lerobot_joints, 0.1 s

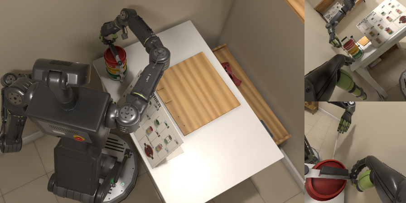R joints 85 14 -93 61 123 -67 -67, 520 26 223, -1 1 -100, -28 96 1, 16, tips 12 31 123, 24 62 125, 5 62 125, -10 42 56, -22 42 51. L joints -35 12 38 133 86 -85 -66, 234 253 143, 21 -31 -93, -55 75 -37, 96, tips 15 12 123, 21 -106 124, 4 -106 125, -13 -107 122, -28 -104 102. Torso joints 468. Base. Camera -356 -372 1650, 39 6 -92, 24 -97 4
{"right_j1.pos": 85.4, "right_j2.pos": 13.8, "right_j3.pos": -93.3, "right_j4.pos": 61.4, "right_j5.pos": 122.7, "right_j6.pos": -66.5, "right_j7.pos": -67.5, "right_grip.pos": 17, "right_thumb_x.pos": 12.5, "right_thumb_y.pos": 31.2, "right_thumb_z.pos": 123.5, "right_index_x.pos": 24.4, "right_index_y.pos": 62.1, "right_index_z.pos": 124.7, "right_middle_x.pos": 5.0, "right_middle_y.pos": 62.5, "right_middle_z.pos": 124.7, "right_ring_x.pos": -9.9, "right_ring_y.pos": 42.5, "right_ring_z.pos": 56.1, "right_little_x.pos": -21.8, "right_little_y.pos": 41.6, "right_little_z.pos": 50.8, "left_j1.pos": -34.6, "left_j2.pos": 12.4, "left_j3.pos": 38.4, "left_j4.pos": 132.8, "left_j5.pos": 86.2, "left_j6.pos": -84.9, "left_j7.pos": -65.7, "left_grip.pos": 100, "left_thumb_x.pos": 15.1, "left_thumb_y.pos": 12.0, "left_thumb_z.pos": 123.1, "left_index_x.pos": 21.1, "left_index_y.pos": -105.7, "left_index_z.pos": 124.2, "left_middle_x.pos": 4.0, "left_middle_y.pos": -106.2, "left_middle_z.pos": 125.3, "left_ring_x.pos": -12.5, "left_ring_y.pos": -106.9, "left_ring_z.pos": 121.5, "left_little_x.pos": -28.1, "left_little_y.pos": -104.4, "left_little_z.pos": 102.2, "t1.pos": 468.5, "forward.pos": 0.0, "left.pos": 0.0, "turn_left.pos": 0.0}

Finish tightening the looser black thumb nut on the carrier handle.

{"right_j1.pos": 86.9, "right_j2.pos": 18.1, "right_j3.pos": -95.7, "right_j4.pos": 70.7, "right_j5.pos": 118.1, "right_j6.pos": -56.1, "right_j7.pos": -50.9, "right_grip.pos": 1, "right_thumb_x.pos": 20.3, "right_thumb_y.pos": 64.5, "right_thumb_z.pos": 108.3, "right_index_x.pos": 20.9, "right_index_y.pos": 44.4, "right_index_z.pos": 117.7, "right_middle_x.pos": 5.2, "right_middle_y.pos": 46.6, "right_middle_z.pos": 116.4, "right_ring_x.pos": -10.4, "right_ring_y.pos": 42.0, "right_ring_z.pos": 56.7, "right_little_x.pos": -21.1, "right_little_y.pos": 40.8, "right_little_z.pos": 51.4, "left_j1.pos": -34.6, "left_j2.pos": 12.4, "left_j3.pos": 38.4, "left_j4.pos": 132.7, "left_j5.pos": 86.2, "left_j6.pos": -84.9, "left_j7.pos": -65.7, "left_grip.pos": 100, "left_thumb_x.pos": 15.1, "left_thumb_y.pos": 12.0, "left_thumb_z.pos": 123.1, "left_index_x.pos": 21.1, "left_index_y.pos": -105.7, "left_index_z.pos": 124.2, "left_middle_x.pos": 4.0, "left_middle_y.pos": -106.2, "left_middle_z.pos": 125.3, "left_ring_x.pos": -12.5, "left_ring_y.pos": -106.9, "left_ring_z.pos": 121.5, "left_little_x.pos": -28.1, "left_little_y.pos": -104.4, "left_little_z.pos": 102.2, "t1.pos": 468.5, "forward.pos": -0.2, "left.pos": 0.1, "turn_left.pos": 0.0}
